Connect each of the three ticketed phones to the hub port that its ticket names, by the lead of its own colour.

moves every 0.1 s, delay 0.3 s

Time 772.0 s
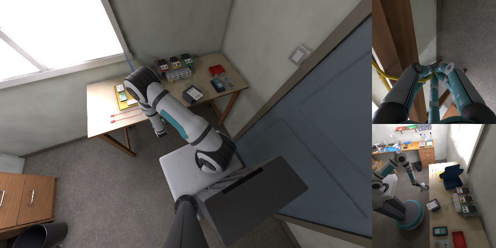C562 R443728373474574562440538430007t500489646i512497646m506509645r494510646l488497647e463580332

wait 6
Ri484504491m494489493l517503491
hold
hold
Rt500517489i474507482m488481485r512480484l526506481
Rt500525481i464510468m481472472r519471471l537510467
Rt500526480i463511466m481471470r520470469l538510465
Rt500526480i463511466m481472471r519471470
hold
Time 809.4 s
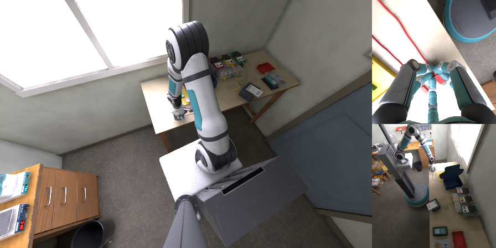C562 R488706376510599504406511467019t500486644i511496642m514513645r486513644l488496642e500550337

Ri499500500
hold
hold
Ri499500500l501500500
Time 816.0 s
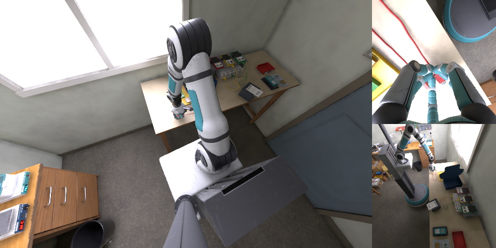C562 R488702376510599504406511467016t500488644i509497643m514511645r486511645l490497643e502548335

R496499499 B498496500
R496499499 B498495500
R495499499 B497494500
R494499499 B497493500
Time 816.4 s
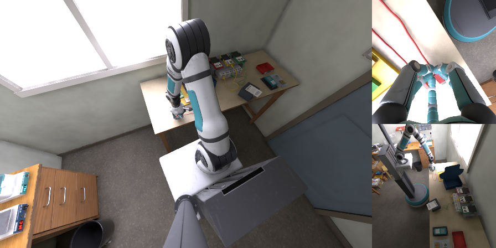C562 R486702376510599504406511467016t500488644i509497643m514511645r486511645l490497643e501548335

R494499499 B497493500
R493499499 B497493500
R492500499 B497492500
R491499499 B497491500
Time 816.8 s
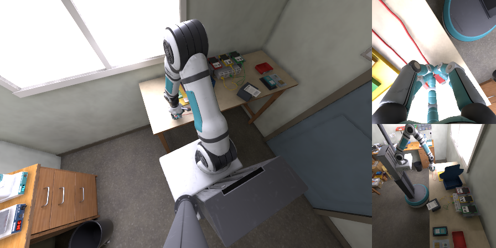C562 R484702376510599504406511467016t500488644i509497643m514511645r486511645l490497643e499548335

R491499499 B496490500
R491499499 B496490500
R490499498 B496489500
R489499499 B496489500
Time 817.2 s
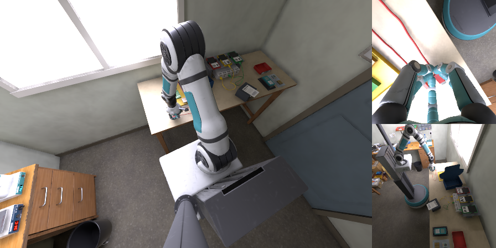C562 R479702376510599504406511467016t500488644i509497643m514511645r486511645l490497643e497549334

R489500499 B495488500
R488500499 B495488500
R488499498 B495487500
R487499499 B495487500
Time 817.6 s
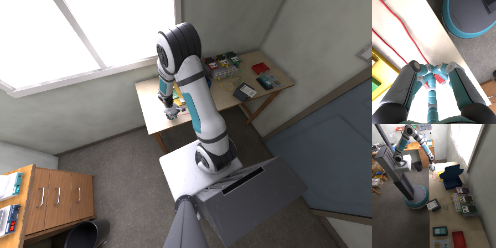C562 R474702375510599504406511467016t500488644i509497643m514511645r486511645l490497643e494550333

R487499499 B495486500
R486499498 B494486500
R486499498 B494485500
R486499498 B494485500
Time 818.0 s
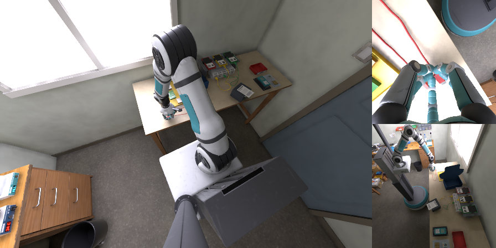C562 R468702375510599504406511467016t500488644i509497643m514511645r486511645l490497643e491551333

R486499498 B494485500
R485499499 B494485500
R484499498 B494484500
R484499498 B494484500
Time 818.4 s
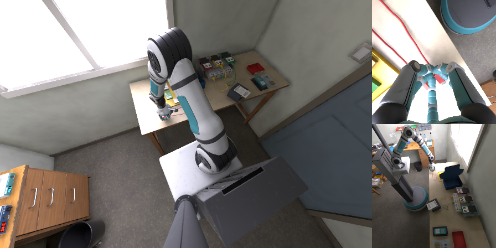C562 R461702374510599504406511467016t500488644i509497643m514511645r486511645l490497643e488552332

R484499499 B494484500
R485499499 B494484500
R484499498 B493484500
R484499498 B493484500
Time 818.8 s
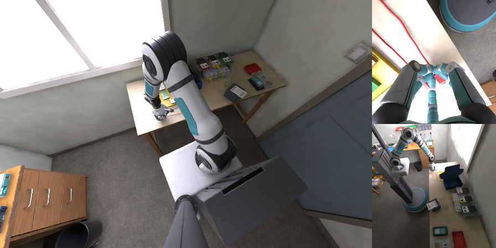C562 R454702374510599504406511467016t500488644i509497643m514511645r486511645l490497643e484554331

R484499498 B494484500
R484499498 B494483500
R483499499 B493483500
R484499498 B493483500
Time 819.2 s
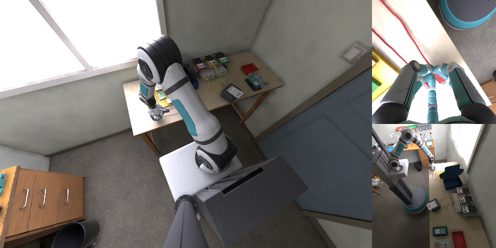C562 R448702373510599504406511467016t500488644i509497643m514511645r486511645l490497643e481555330

R484499498 B494484500
R484499498 B494484500
R484499499 B494484500
R484499498 B494484500
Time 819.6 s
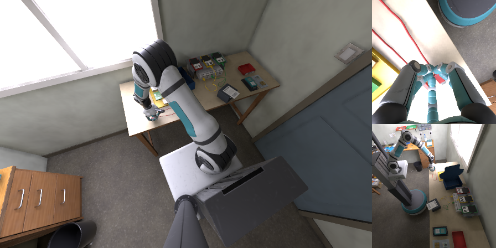C562 R440702373510599504406511467016t500488644i509497643m514511645r486511645l490497643e477557329

R485499498 B494484500
R485499498 B493484500
R485499498 B494485501
R486499498 B494485500
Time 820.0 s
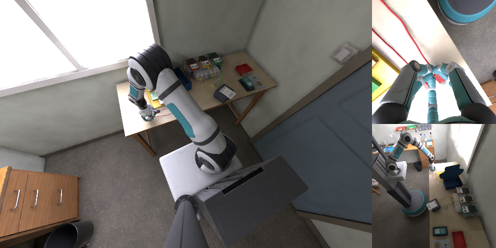C562 R433702372510599504406511467016t500488644i509497643m514511645r486511645l490497643e474560328

R485499499 B494485500
R486499499 B494486500
R487498499 B495486500
R487499498 B495486500
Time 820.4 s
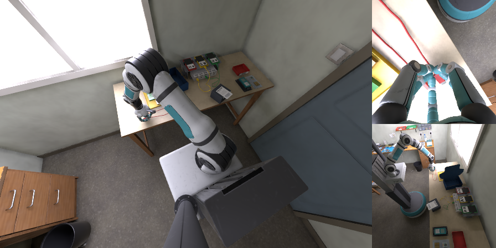C562 R425702372510599504406511467016t500488644i509497643m514511645r486511645l490497643e471563328

R487499499 B495487500
R488499499 B495488500
R488499498 B495488500
R489499498 B495488500
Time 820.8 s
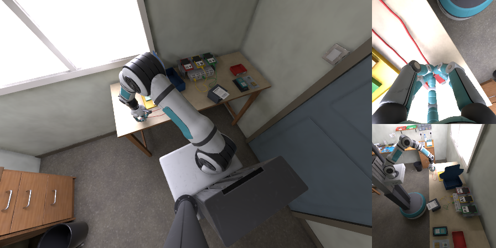C562 R419702371510599504406511467016t500488644i509497643m514511645r486511645l490497643e469565327

R490499499 B495488500
R490498499 B496489500
R490498498 B496490500
R491499499 B496491500
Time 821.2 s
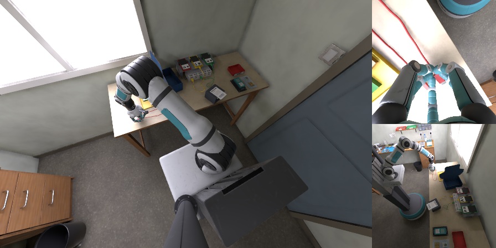C562 R413702371510599504406511467016t500488644i509497643m514511645r486511645l490497643e466568327

R492500499 B497491500
R493499499 B497492500
R493499499 B497492500
R494498499 B497493500
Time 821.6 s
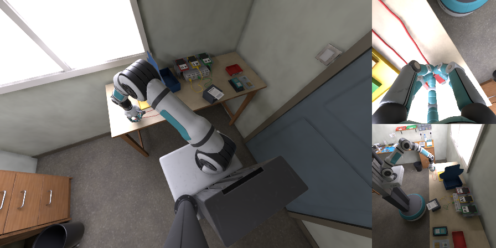C562 R409702371510599504406511467016t500488644i509497643m514511645r486511645l490497643e464569326

R495498499 B498493500
R495499499 B498494500
R496499499 B498495500
R497499499 B498496500
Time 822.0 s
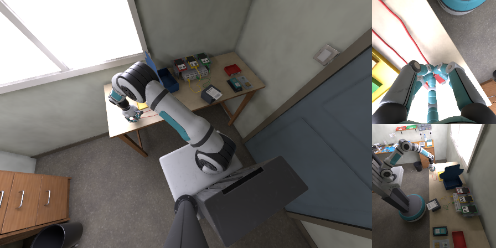C562 R406702370510599504406511467016t500488644i509497643m514511645r486511645l490497643e463572326

R497499499 B498497500
R498499499 B499497500
R499498500
R500499500 B500498500
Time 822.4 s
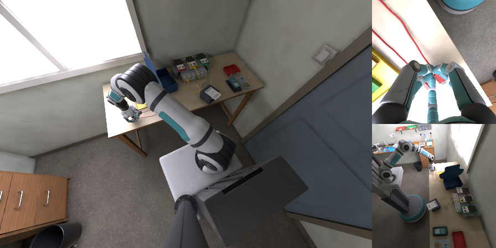C562 R404702370510599504406511467016t500488644i509497643m514511645r486511645l490497643e462573326

R500499500
hold
hold
hold
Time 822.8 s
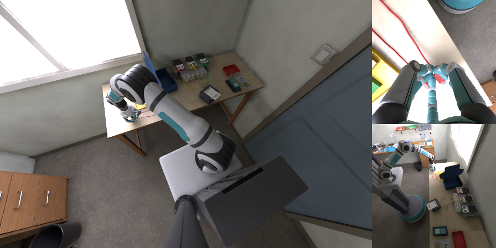C562 R403702370510599504406511467016t500488644i509497643m514511645r486511645l490497643e462573325

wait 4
R502499498500499500500
R502499497500498500500
R503498495500496500500
R504498494500495500500
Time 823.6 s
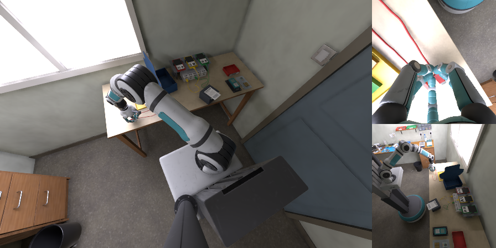C562 R403702370510599504406511467016t500488644i509497643m514511645r486511645l490497643e462573325

R505498492500494499500
R506499491500493499500
R507498489500491499500
R509498486500489499500
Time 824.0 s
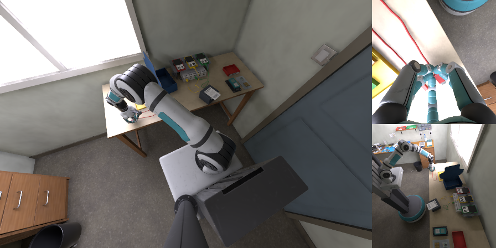C562 R404702368510599504409511461016t500488644i509497643m514511645r486511645l490497643e462571324

R510498484501487499500
R511498484501486499500
R512497484501485498500
R514497483502484497500
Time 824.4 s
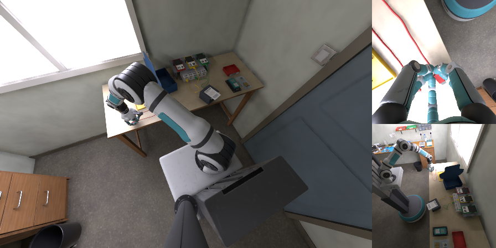C562 R406702364511599506414512450016t500488644i509497643m514511645r486511645l490497643e463569322

R515497483503483497500
R517496484503483497500
R517496486504483496500
R517498487506484496500
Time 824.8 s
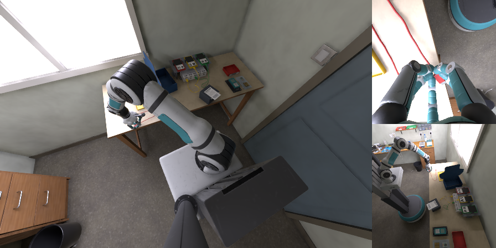C562 R412701356512599511430517430016t500488644i509497643m514511645r486511645l490497643e464562316

R516500488508485496500
R516501489509487495500
R515503490511489495500
R513505492512490495500
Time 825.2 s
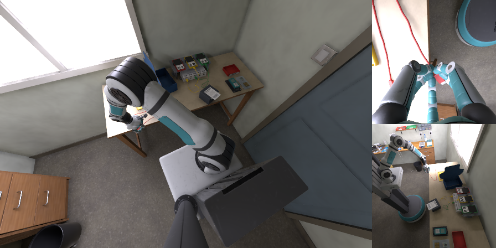C562 R419701351514597522451526417016t500488644i509497643m514511645r486511645l490497643e466557311

R511507494513492495500
R510509496514494495500
R508511498514496496500
R506512500513498496500
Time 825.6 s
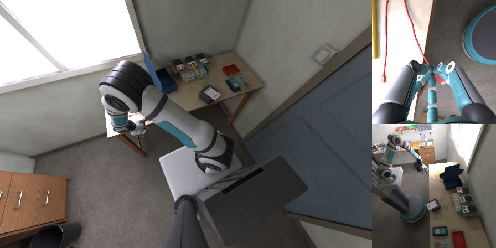C562 R424702348516590540467543416016t500488644i509497643m514511645r486511645l490497643e463558305

R504512501512499497500
R503511501510499497500
R503509501508500498500
R503508501507500498500
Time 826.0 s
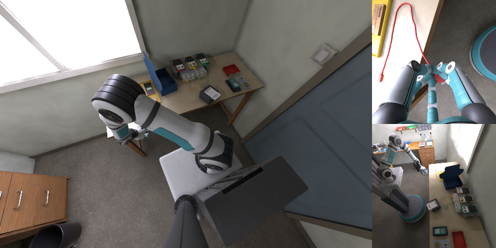C562 R427707348519580557475560424016t500488644i509497643m514511645r486511645l490497643e456566301

R503506501506500499500
R502505500504500499500
R502503500503500499500
R501502500
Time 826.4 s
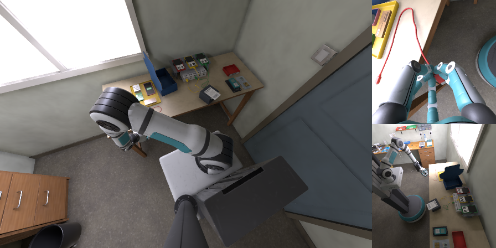C562 R428711349521572566478570432016t500488644i509497643m514511645r486511645l490497643e452572299

R501501500501500500500
hold
hold
hold
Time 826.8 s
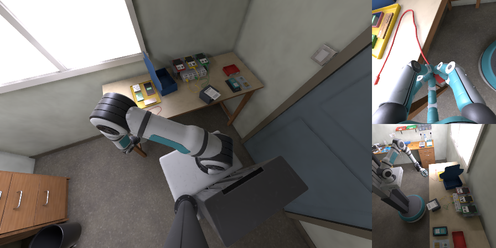C562 R428713349522569569478572434016t500488644i509497643m514511645r486511645l490497643e450574299

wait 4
Rm493496497r507496497
Rt500499500i501499500m495499498r505499498l499499500
Rt500492501i510497502m500505499r500505500l491497502
Rt500485502i517494503m504511501r496511501l483495503
Rt500485502i517494504m505512502r495512502l483495504
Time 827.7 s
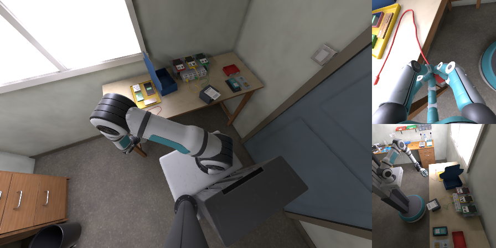C562 R428713349522569569478573435016t500488644i509497643m514510645r486510645l490497643e450575299

Rm503511502r497511502
Ri506498501m501506501r499506501
hold
Rm499500500r501500500
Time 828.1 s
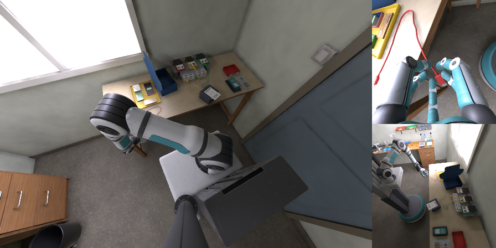C562 R428713349522569569478573435039t500473646i525492646m518521646r482521646l475492646e450575299

hold
hold
hold
hold
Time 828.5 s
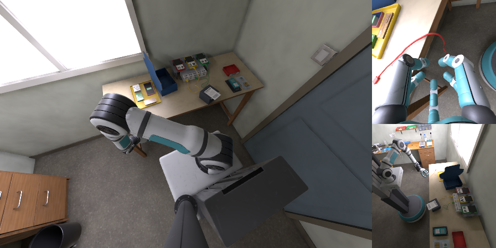C562 R428713349522569569478573435044t500470647i528491647m518525647r482525647l472491647e450575299

hold
hold
hold
hold
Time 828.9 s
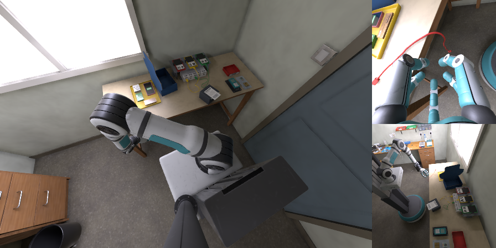C562 R428713349522569569478573435044t500470647i529491647m518524647r483524647l472491647e450575299

hold
hold
hold
hold
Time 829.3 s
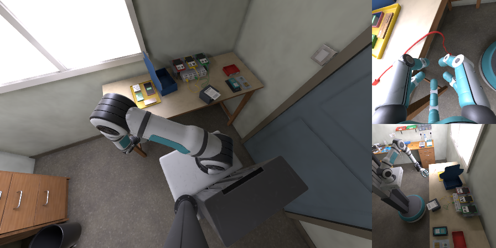C562 R428713349522569569478573435044t500470647i529491647m518524647r483524647l472491647e450575299

hold
hold
hold
hold
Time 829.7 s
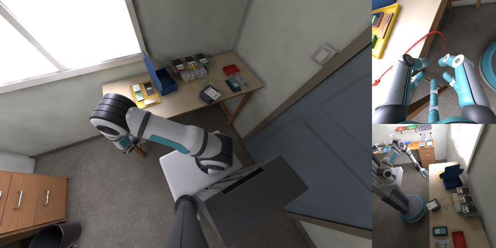C562 R428713349522569569478573435044t500470647i529491647m518524647r483524647l472491647e450575299

hold
hold
hold
hold
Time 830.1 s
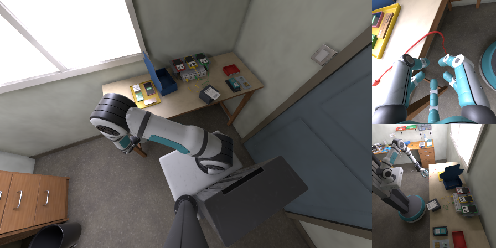C562 R428713349522569569478573435044t500470647i529491647m518524647r483524647l472491647e450575299

hold
hold
hold
hold
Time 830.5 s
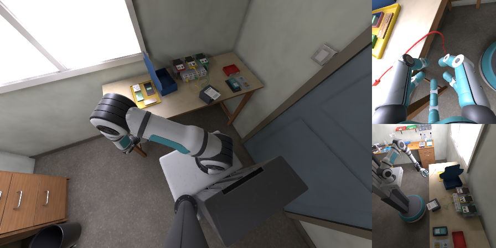C562 R428713349522569569478573435044t500470647i529491647m518524647r483524647l472491647e450575299

hold
hold
hold
hold
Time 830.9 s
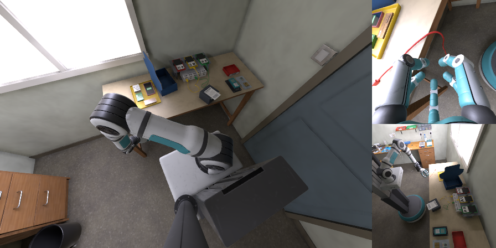C562 R428713349522569569478573435044t500470647i529491647m518524647r483524647l472491647e450575299

hold
hold
hold
hold
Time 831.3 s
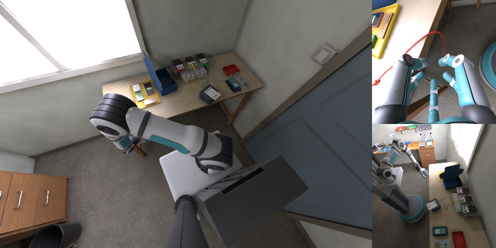C562 R428713349522569569478573435044t500470647i529491647m518524647r483524647l472491647e450575299

hold
R502501499501500500500
R503504498502500500500
R503507496503500499500
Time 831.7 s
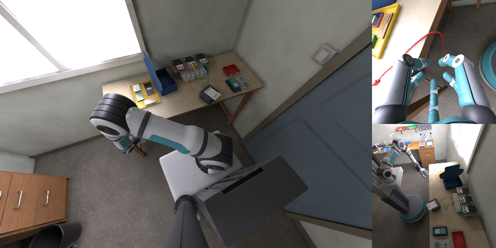C562 R428713349522569569478573435044t500470647i529491647m518524647r483524647l472491647e450575299

R503510495504500498500
R505515494505501497500
R506519494506501497500
R507522494508500497500
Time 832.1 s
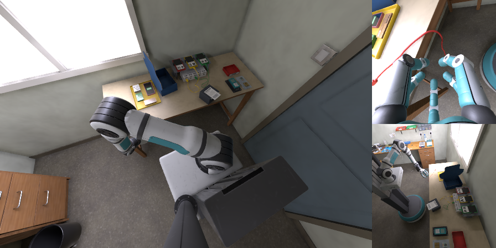C562 R429716348523565572479576438044t500470647i529491647m518524647r483524647l472491647e448579297

R508525494508500497500
R509527497508500498500
R510527500508500499500
R512528503509499501500
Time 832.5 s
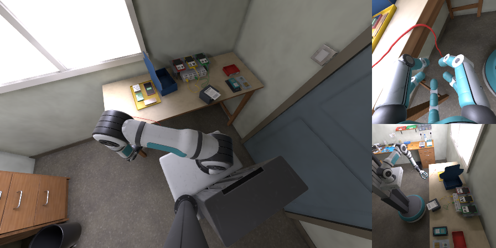C562 R431726346527556578483583446044t500470647i529491647m518524647r483524647l472491647e443592293

R514529505509499502500
R515531508509499503500
R515531511509498504500
R515530513508497504500
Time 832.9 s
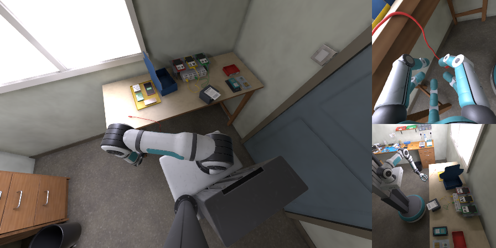C562 R436738347527546585483589458044t500470647i529491647m518524647r483524647l472491647e440609292

R515528512508497504500
R513523510507498504500
R510518508505499503500
R507512506503499502500
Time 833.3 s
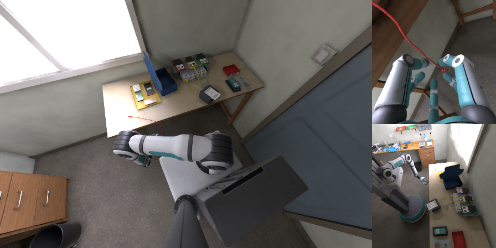C562 R442751352522536591479593469044t500470647i529491647m518524647r483524647l472491647e441627294

R505508504502499501500
hold
R502500500
hold
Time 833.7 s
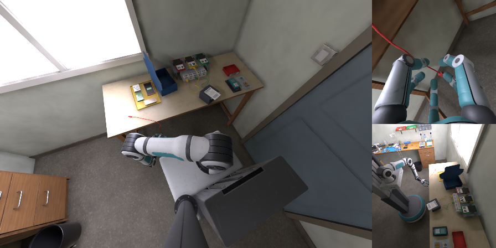C562 R445757355520531593477594474044t500470647i529491647m518524647r483524647l472491647e443636295

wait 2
R501501501500501501500t500497500i503499500m502503500r498503500l497499500
R500503503
R499505504500502502500t500497500
R498507505500503503500
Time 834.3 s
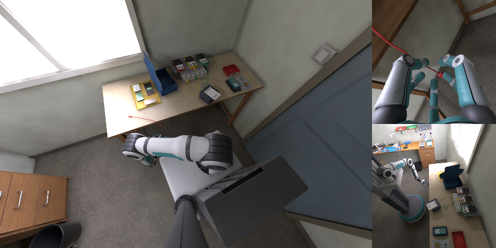C562 R445757355520531593477594474044t500470647i529491647m518524647r483524647l472491647e443636296

R499510507499503503500
R499511508499503503500
R498511509499504503500
R498511508499504503500
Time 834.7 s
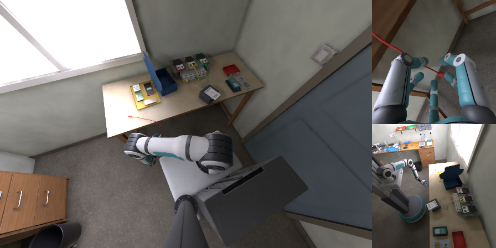C562 R444760357522532592473593475050t500467647i531490647m520527647r481527647l469490647e445640298

R499509507499503503500
R499506505500502502500
R500503502500501501500
hold
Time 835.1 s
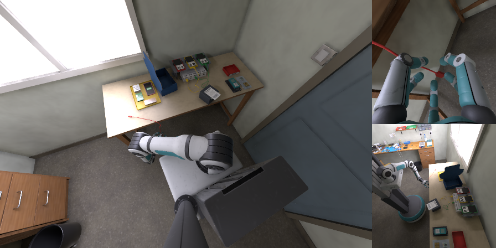C562 R443766361526534590468591475051t500467647i531490647m520527647r481527647l469490647e447645301

hold
hold
R500498500
R499498500 B499498500
R498499499 B499497500
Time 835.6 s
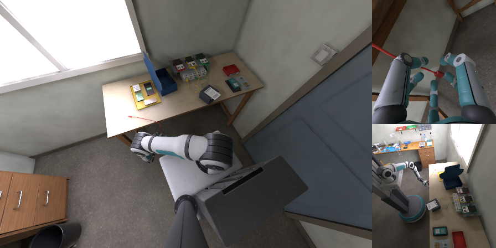C562 R443767362527534590466591475051t500467647i531490647m520527647r481527647l469490647e447646301

hold
R500499500
hold
hold
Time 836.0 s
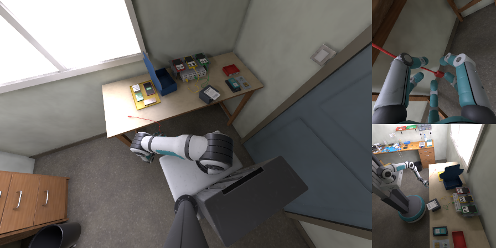C562 R442767362527534590466591475051t500467647i531490647m520527647r481527647l469490647e447646301

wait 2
R501498500
Re497499500
Re495499501
Re494499501
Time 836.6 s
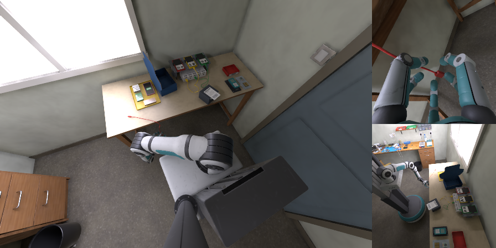C562 R442767362527534590466591475051t500467647i531490647m520527647r481527647l469490647e447646301

Re494498501
Re495499500
Re495499500
Re495500500
